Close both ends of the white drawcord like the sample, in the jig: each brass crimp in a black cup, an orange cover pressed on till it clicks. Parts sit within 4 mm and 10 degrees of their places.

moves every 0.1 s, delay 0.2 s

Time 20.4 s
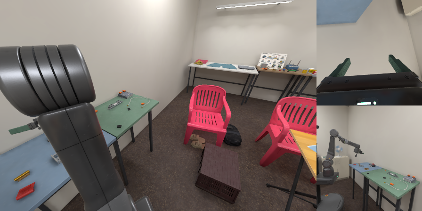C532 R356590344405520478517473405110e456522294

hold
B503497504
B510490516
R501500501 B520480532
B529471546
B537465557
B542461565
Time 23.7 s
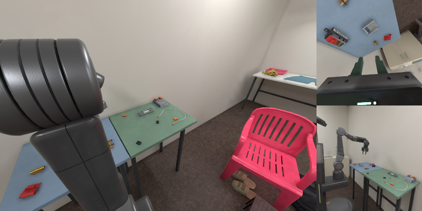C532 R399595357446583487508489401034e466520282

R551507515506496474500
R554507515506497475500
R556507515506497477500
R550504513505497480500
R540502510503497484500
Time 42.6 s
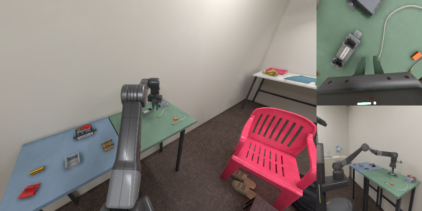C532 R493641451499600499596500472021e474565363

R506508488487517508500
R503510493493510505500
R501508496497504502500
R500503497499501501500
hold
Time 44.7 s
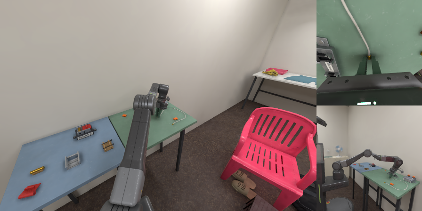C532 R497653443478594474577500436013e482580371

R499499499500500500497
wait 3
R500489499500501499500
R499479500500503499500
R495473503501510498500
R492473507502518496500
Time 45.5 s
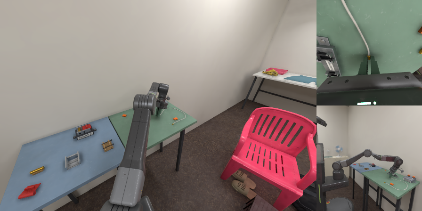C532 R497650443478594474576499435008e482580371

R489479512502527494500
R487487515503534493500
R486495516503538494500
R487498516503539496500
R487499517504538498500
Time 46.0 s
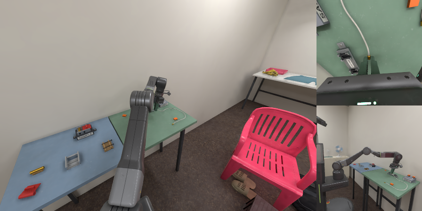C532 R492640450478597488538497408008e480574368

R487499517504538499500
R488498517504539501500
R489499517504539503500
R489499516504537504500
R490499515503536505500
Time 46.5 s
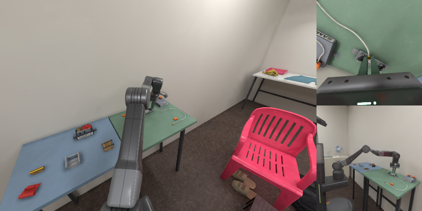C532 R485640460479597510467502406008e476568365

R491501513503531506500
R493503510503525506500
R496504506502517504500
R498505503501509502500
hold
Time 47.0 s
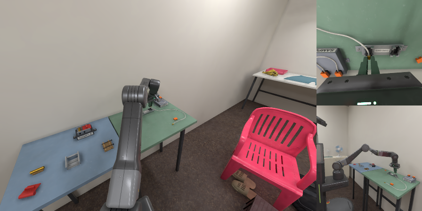C532 R481641467480595525423501437008e473565363

R499500499501501500500
hold
hold
R500503499
R499507500
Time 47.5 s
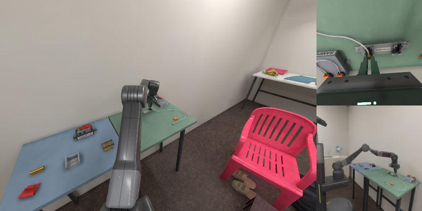C532 R480643468481594528417500444008e473565363

R499508500
R499507499
R500506499
R500505499
hold
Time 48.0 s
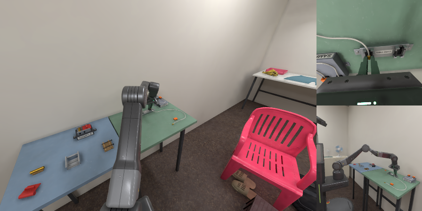C532 R480647468481594528418500443008e473566363

hold
hold
R499499499500500500508
hold
hold
hold
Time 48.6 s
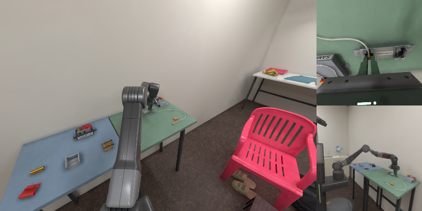C532 R480648468481594528418500443008e473567364

R500494498
R501486498
R504481496501498497518
R511482492501494491500
R520486486501488484500
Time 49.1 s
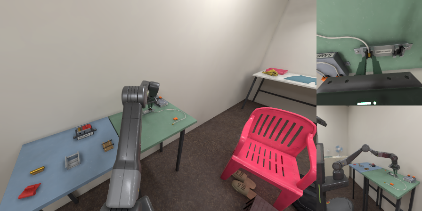C532 R480645468481594528418500443026e473566363

R530492479501482476500
R540494473500478471500
R550495468497475470500
R554495468495473470500
R551494472493471470500
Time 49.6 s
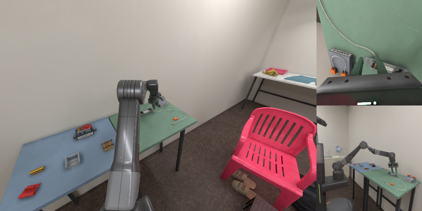C532 R496639458510596528445528422034e472557356

R545493475492471472500
R541493478490471473500
R537493480489472475500
R533494481489473478500
R528494484490477481500
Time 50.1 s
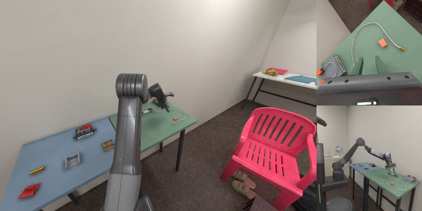C532 R520637446541587529504530405034e475548348

R523496487491482485500
R516497490493487489500
R510498493495491492500
R505498495497495496500
R502499497
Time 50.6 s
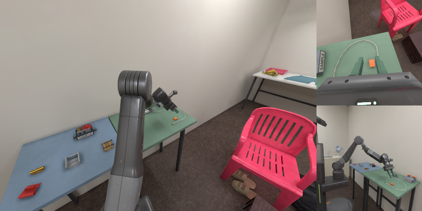C532 R534634438555576533549503413034e479544343

hold
hold
hold
R499507500
R499516500
R500525500
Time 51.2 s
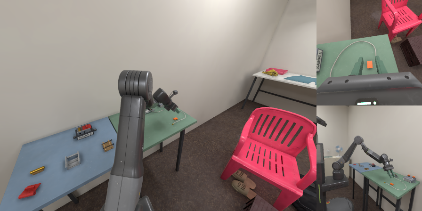C532 R535635437556576534551500414034e480544342

R500528500500501499500
R499525500
R499517499
R500512498
R500509499
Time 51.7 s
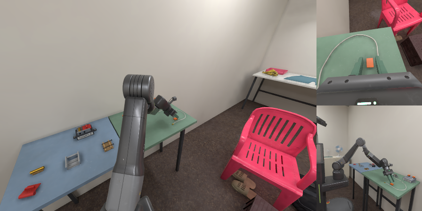C532 R535648438557575533551499414034e481549348

R499505499
hold
hold
R500499499500500500477
hold
hold
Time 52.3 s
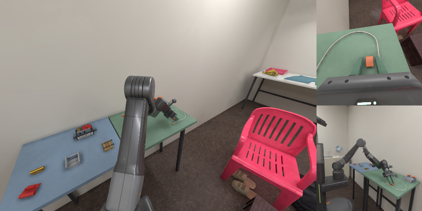C532 R535652438557575533551499414034e482551350

hold
hold
hold
R499488499500499501500
R497478501499497501500
R489472505497492502500
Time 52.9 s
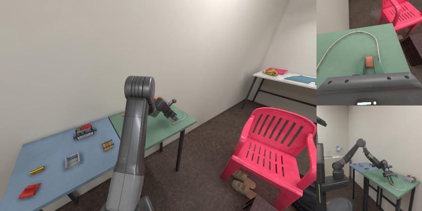C532 R535651438557576533551499414021e482551350

R481473511494485504500
R471480516491477506500
R464489520490470507500
R460496523492465507500
R459499523495464506500
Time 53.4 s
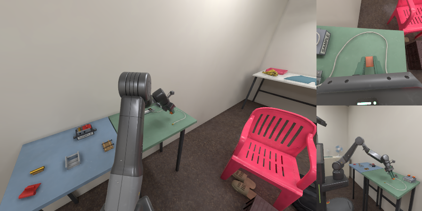C532 R525640444541583538573496431021e479546345

R459499522498464505500
R458499521500463505500
R458499520503463505500
R459498520506464504500
R461499519509466503500
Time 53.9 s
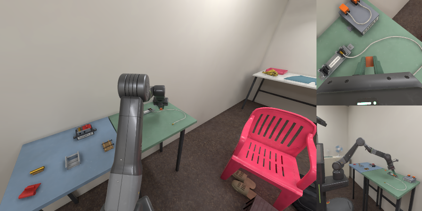C532 R503639457502588548600502493021e477548348

R463499517510468503500
R469501514510473502500
R477502511510480501500
R485505506507487501500
R492506502504493501500
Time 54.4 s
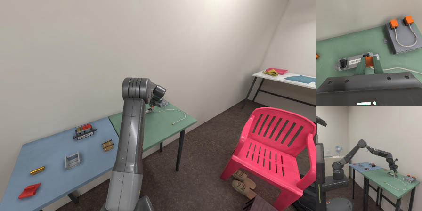C532 R483640467469579553588502548021e478554353

R497503500502497500500
hold
hold
R499504499
R499509499
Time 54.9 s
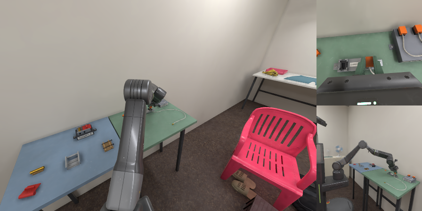C532 R480642468463576554583500556021e479556355

R499510499
R499507499
R500505499
R500505499
R500508499
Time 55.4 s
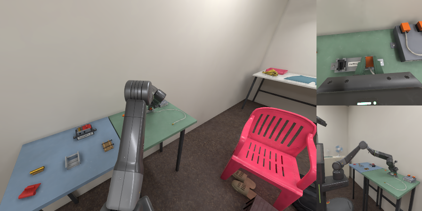C532 R480646468463575554583500556021e479557356

R500509499
R500512499499500500500
R499514499
hold
hold
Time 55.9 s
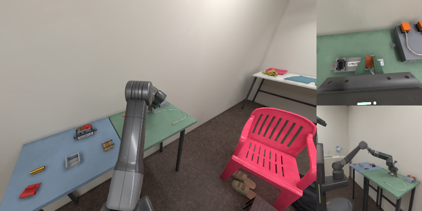C532 R480646469462574555582500557021e480558357

R499506499
R499501499498500499513
R499500499
hold
R500499499
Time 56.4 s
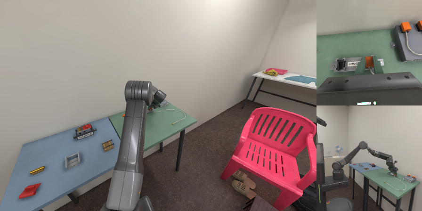C532 R480646469463575554582500557021e479558357

R500496498
R500490498
R501485497500498500487
R506484492499492499500
R513487485498484498500
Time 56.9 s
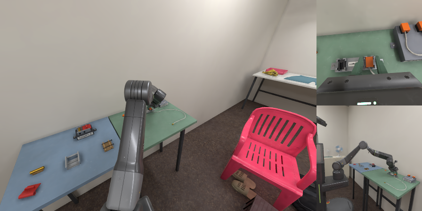C532 R480644468463576554582500557034e479557356

R521492475496474497500
R528496468495466495500
R532498464496462493500
R533499461497460493500
R533499460498459492500
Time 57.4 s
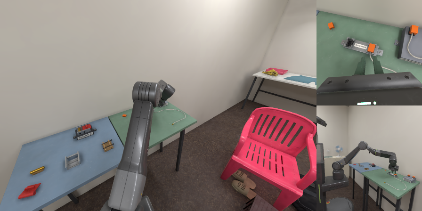C532 R491640457450581529550500587021e487559356

R534500460498459492500
R535500460499459492500
R535501460501459492500
R534500462503461492500
R532500465503464493500
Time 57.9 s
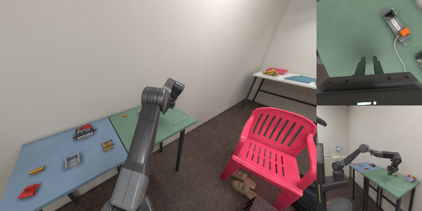C532 R509640436455589489476500597021e495566360

R527499470503470494500
R521500476502476496500
R514500483502483497500
R509500490501489498500
R504499495
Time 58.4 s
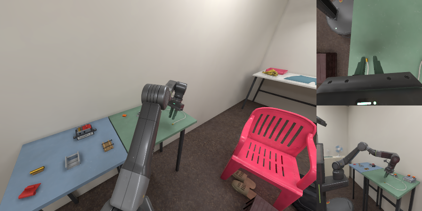C532 R524640420475593474428500570021e496562356

hold
hold
R500509499
R500519499501499500500
R499523500
R499520500
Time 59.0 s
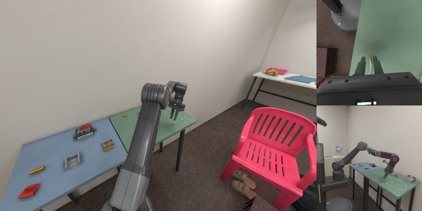C532 R526642419478594473424500565021e496561356

R499517500
R500512499
R500506499
hold
hold
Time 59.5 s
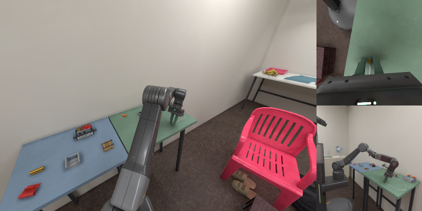C532 R525652419478594474423500564021e497564358

R499499499500500500486
hold
hold
hold
hold
hold
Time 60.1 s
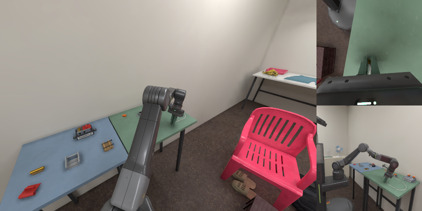C532 R525653419478594474423500564008e497565358

R500499499500500500497
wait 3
R499489499
R498478499500501499500
R492471500501506497500
R485472502501512496500
R475480505502521494500
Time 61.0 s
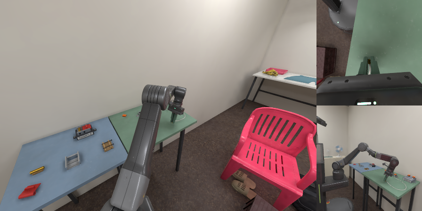C532 R525647419479594474424501565008e496563357

R467490508503528492500
R462496510503532492500
R461499512504533493500
R461500515504533495500
R462499517504533497500
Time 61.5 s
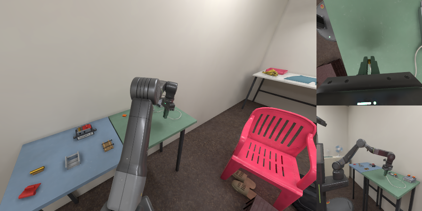C532 R509640424482598488463505593008e487553351

R463499519505532499500
R464498520505530500500
R464499521504529502500
R465499522504529503500
R467499523504528504500
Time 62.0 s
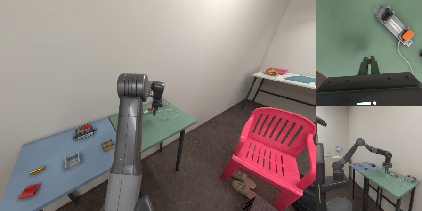C532 R491640434484599504516498599008e476548348

R467498523504526505500
R467498524503525506500
R468499524503525507500
R472501522503522506500
R478502517503517506500
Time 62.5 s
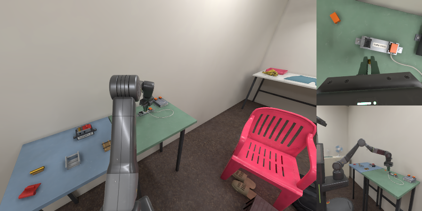C532 R470640448482596520566497575008e468550350

R485504511502511504500
R492506506501506502500
R496504502501503501500
hold
R500499498
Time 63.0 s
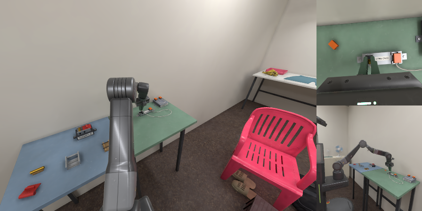C532 R462643456481594528582500557008e464553353

hold
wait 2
R500503499
R499507499
R499508499
R499506499
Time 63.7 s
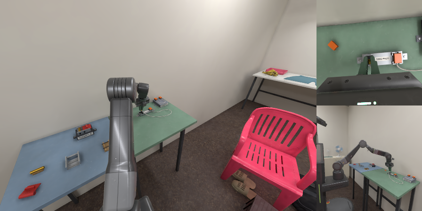C532 R462644456481594528582500557008e464553353

R500505499
R500505499
hold
hold
hold
